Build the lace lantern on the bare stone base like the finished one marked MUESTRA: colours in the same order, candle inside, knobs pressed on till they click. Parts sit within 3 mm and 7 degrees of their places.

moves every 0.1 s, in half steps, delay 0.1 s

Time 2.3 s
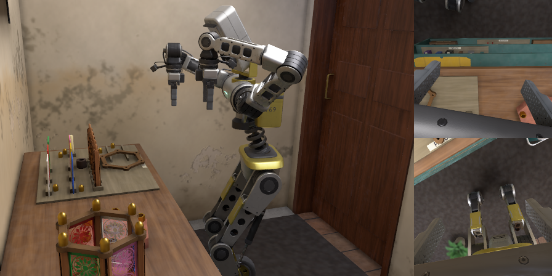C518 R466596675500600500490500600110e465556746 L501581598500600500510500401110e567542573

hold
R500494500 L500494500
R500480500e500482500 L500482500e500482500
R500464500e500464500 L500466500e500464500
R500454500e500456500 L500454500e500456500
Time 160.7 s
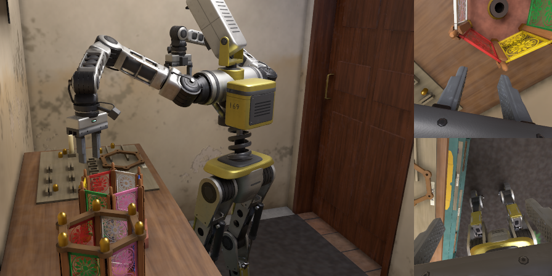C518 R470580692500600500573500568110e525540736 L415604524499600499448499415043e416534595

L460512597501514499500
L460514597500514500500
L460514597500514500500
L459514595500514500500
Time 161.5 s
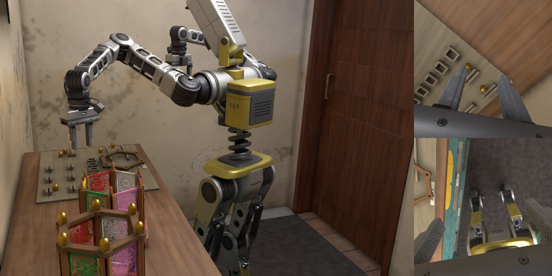C518 R470580692500600500573500568110e525540736 L396611570500600499429499430043e422535632

L459514595500514500500
L459514595501514501500
L460514597501514501500
L460514597500514500500
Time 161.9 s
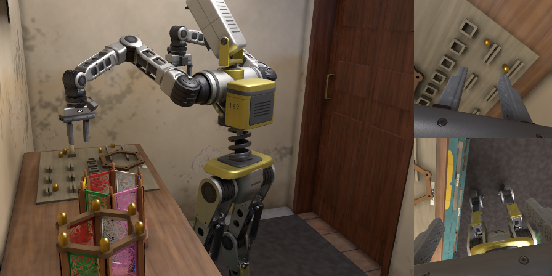C518 R470580692500600500573500568110e525540736 L388614589499600499423499437043e429539646

L460514597501516499500
L459514595501516499500
L460514594501514501500e521514527
L462516596501514501500
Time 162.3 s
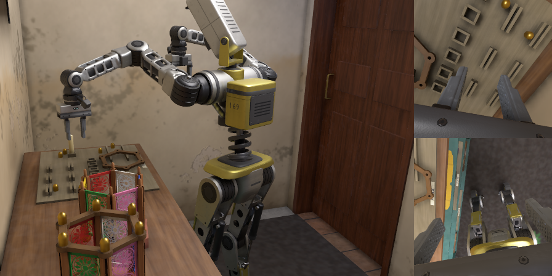C518 R470580692500600500573500569110e525540736 L379617610500600499416500446043e434543654

L460514597501516501500
L457514597500514500500
L459514595500514500500
L460516597500516500500
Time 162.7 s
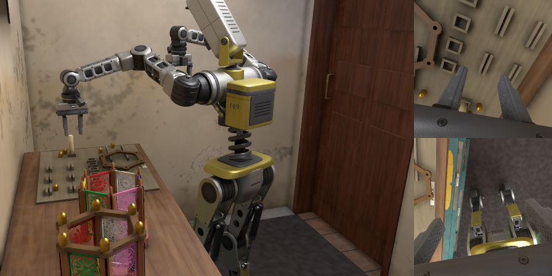C518 R470580692500600500573500568110e525540736 L370620632500600499410499456043e436549658

L460516597501516501500
L459514595501514501500
L459514593501514501500
L460516591500514500500
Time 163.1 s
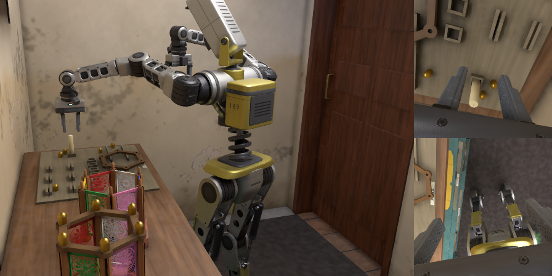C518 R470580692500600500573500568110e525540736 L362624654500600499406499467043e433556658

L462520584500512500500
L474524559501508501500
L485524531503504500500
L494514511503502500500
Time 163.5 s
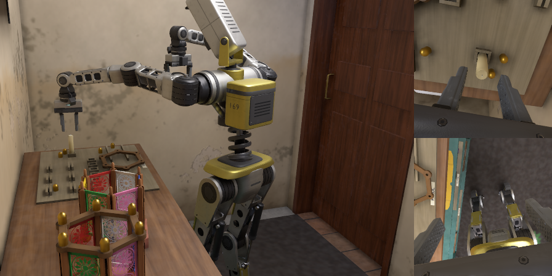C518 R470580692500600500573500568110e525540736 L356629667500600499404500473043e426564652

hold
hold
hold
L499510501
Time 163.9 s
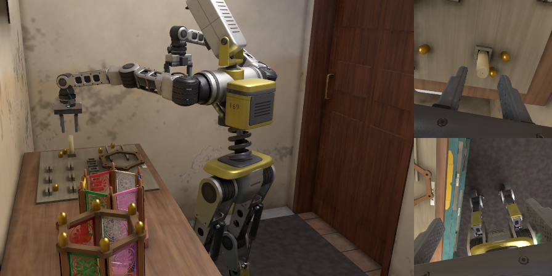C518 R470580692500600500573500568110e525540736 L356629667500600500404500473043e426565652

L497522503
L499534501
L500540500
L499534501
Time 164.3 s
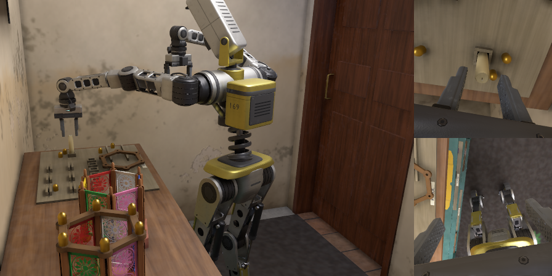C518 R470580692500600500573500568110e525540736 L356636668500600500404500474043e425569651

L500524500
hold
L500502500
hold
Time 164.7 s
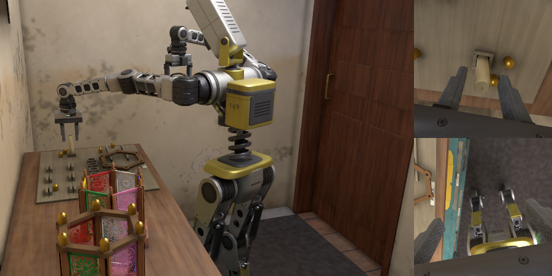C518 R470580692500600500573500568110e525540736 L356639668500600500404500474043e424571651

L499500499499500501460
L499500499499500501460
L500500500500500500469
hold
hold
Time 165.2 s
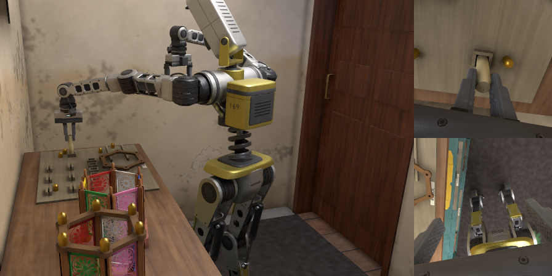C518 R470580692500600500573500568110e525540736 L356639668500600499404499474019e424571651

hold
L500484500
L503464497
L512446480
L520436461e529440527
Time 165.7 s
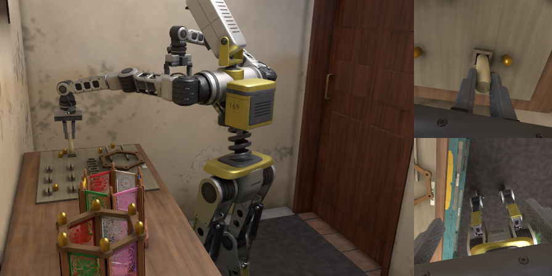C518 R470580692500600500573500568110e525540736 L356634667499600500404499473019e427565653

L532446435e539438529
L542464414e538444525
L545472406
L547472407
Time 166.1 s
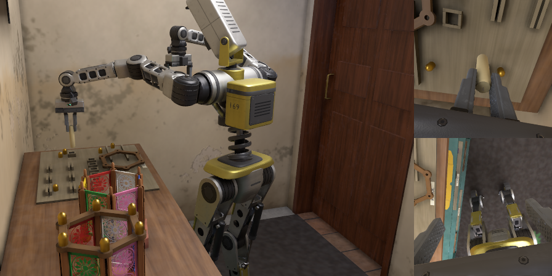C518 R470580692500600500573500568110e525540736 L365622649499600500404499473019e435553659

L545474406
L545474403
L547474405
L545474406
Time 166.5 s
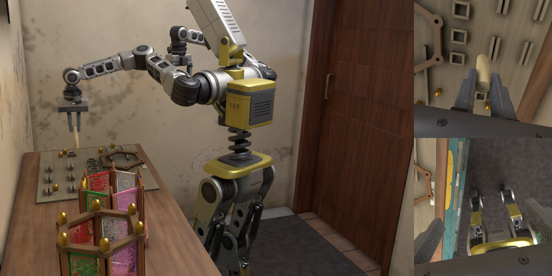C518 R470580692500600500573500569110e525540736 L374617631499600500404499473019e439544659

L545472406e496462479
L544472405e493460473
L545474406e491464470
L545474406
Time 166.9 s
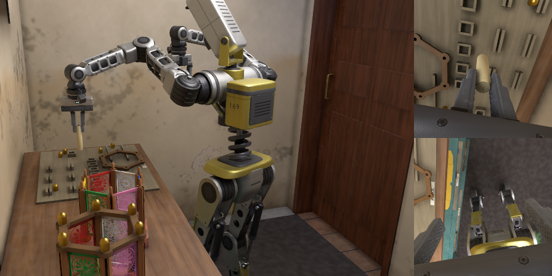C518 R470580692500600500573500568110e525540736 L384611610499600500404499473019e437536653

L544472407
L544472407
L545474406
L545474406
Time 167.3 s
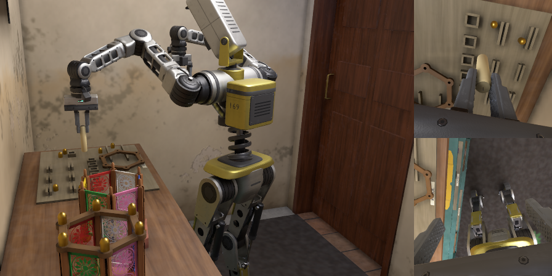C518 R470580692500600500573500568110e525540736 L394605589499600500404499473019e434529644

L544474407e483466439
L544474407
L545472406
L545472406
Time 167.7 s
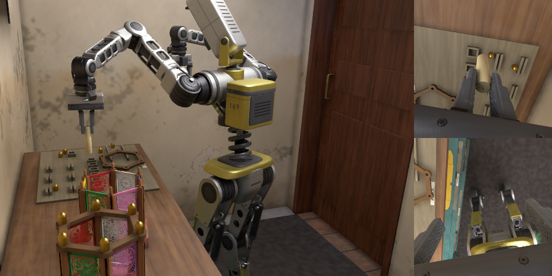C518 R470580692500600500573500568110e525540736 L404599568499600500404499473019e430522630

L544474407
L544474407
L543472406
L545474406500500500500e501480415
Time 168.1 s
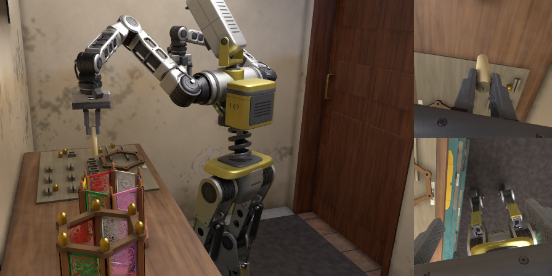C518 R470580692500600500573500568110e525540736 L414593547500600500404499473019e427518613

L545476406
L544478407
L541490413
L538506419
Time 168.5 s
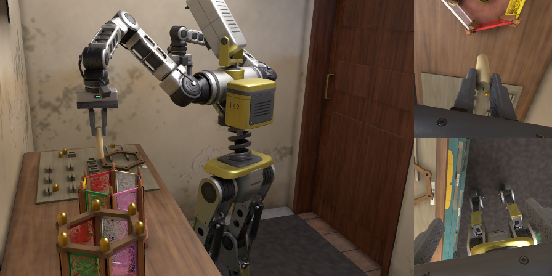C518 R470580692500600500573500568110e525540736 L424588527499600500404500473019e429516594

L532536433
L525564445e485536439
L521584452e480550442
L521592455e477560442
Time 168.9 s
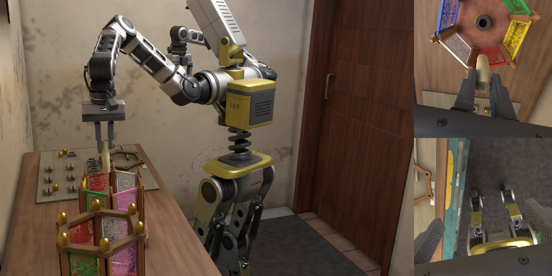C518 R470580692500600500573500568110e525540736 L431598512500600500404500473019e427524579

L521594458e480562444
L518588464e482564450
L510568476e489550466
L506544489e496528482
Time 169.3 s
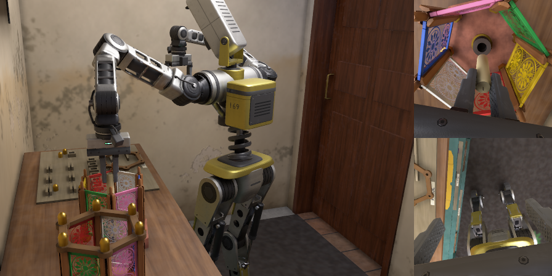C518 R470580692500600500573500568110e525540736 L435618504500600500404500473019e423537568

L503520497
hold
L500500500
hold
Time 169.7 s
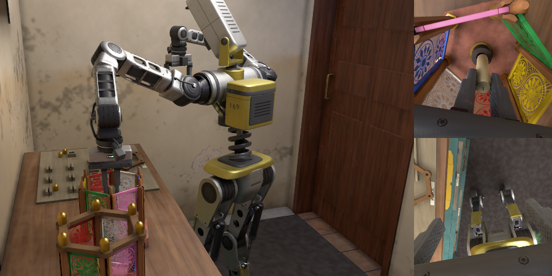C518 R470580692500600500573500568110e525540736 L436622503500600500404500473019e423538567

hold
L500508503
L500520506
L501528504
L501530501
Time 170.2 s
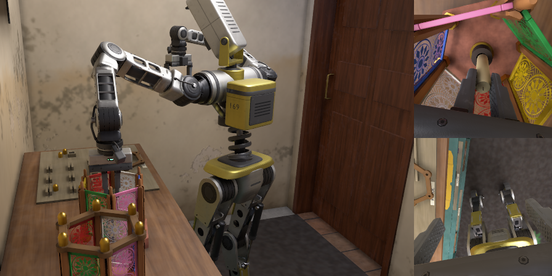C518 R470580692500600500573500568110e525540736 L436626503500600500404500473019e423539567

L500528500
L499524501
L500514500
hold
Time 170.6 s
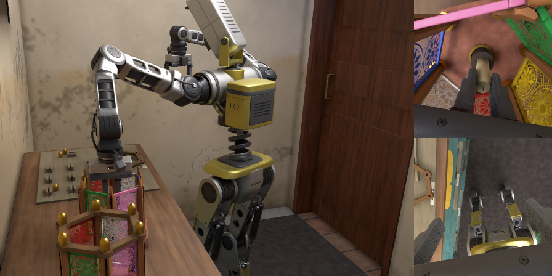C518 R470580692500600500573500568110e525540736 L436630503500600499404499473019e423541565

hold
L500506500501500499518
hold
hold
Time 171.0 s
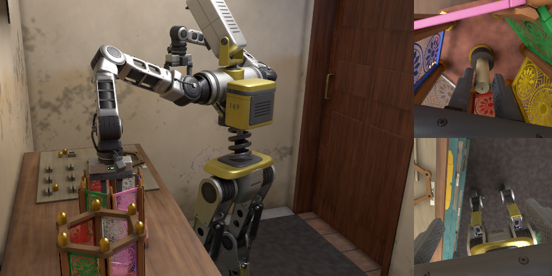C518 R470580692500600500573500569110e525540736 L436631503500600500404500473037e423541565

hold
L500494500
L500482500
L499464501
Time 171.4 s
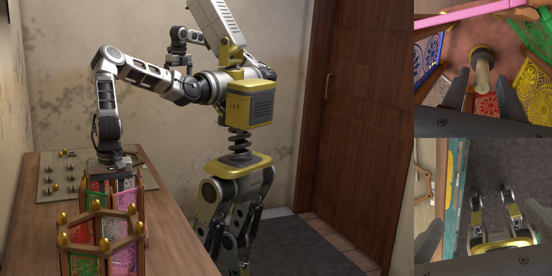C518 R470580692500600500573500568110e525540736 L436629503500600500404500473037e423541566

L498434510
L494412525
L486410546
L482422565503498500500
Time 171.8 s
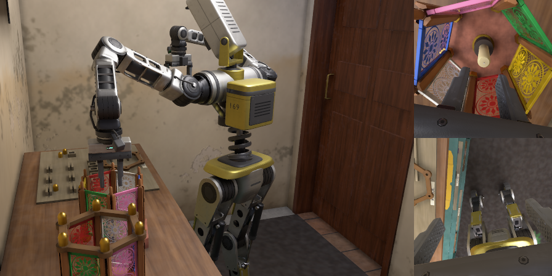C518 R470580692500600500573500568110e525540736 L434612509500600500404500473037e422532575

L480442572
L479462573503498500500
L477486577
L477506583503498500500
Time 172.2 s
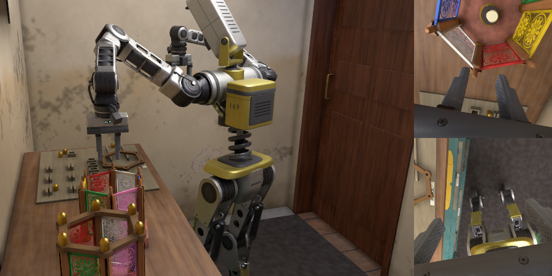C518 R470580692500600500573500568110e525540736 L429604526500600501404500472037e421525593

L476522590
L474530597503496500500
L471534600
L471534600501498501500
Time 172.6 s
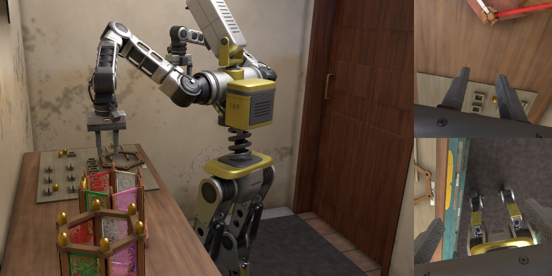C518 R470580692500600500573500568110e525540736 L423611550499600502405500470037e422525611

L473534599501498501500
L473534599503498500500
L473534599503496500500e523506573
L473534599503496500500
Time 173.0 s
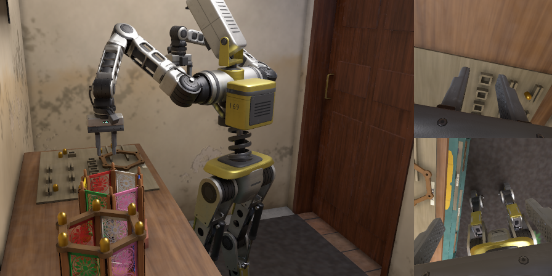C518 R470580692500600500573500569110e525540736 L417618569499600503405500468037e426527629

L473534601504498501500
L471534600
L473534599501498501500
L473534599501496501500
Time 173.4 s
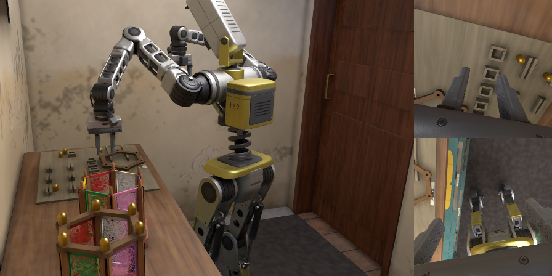C518 R470580692500600500573500568110e525540736 L411625591498600505406500466037e433531645

L471534600
L471536600504498501500e536520546
L471536600504498501500
L471534597503498500500
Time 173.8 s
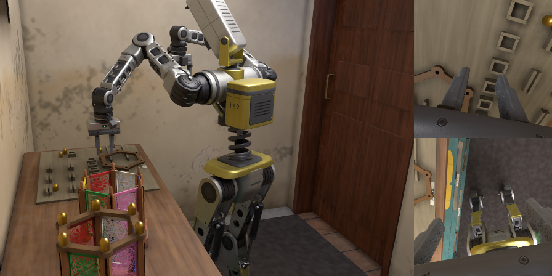C518 R470580692500600500573500568110e525540736 L405633613497600506407500464037e441536657

L473534599503498500500
L471534600503496500500
L473536596501496501500
L474538586503498503500
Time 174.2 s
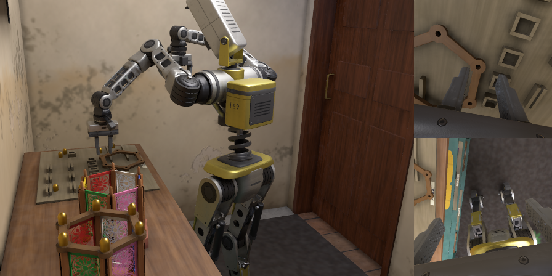C518 R470580692500600500573500568110e525540736 L398642638497600507408500462037e448544665

L482536559
L490530532
L496516513
hold
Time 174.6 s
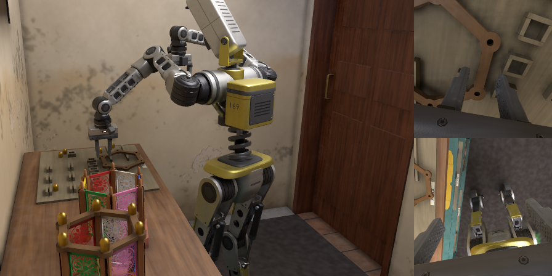C518 R470580692500600500573500569110e525540736 L396648644496600508408500462037e449549667

hold
L501514499500498500500e489502494
L500526500e487510496
L500528500
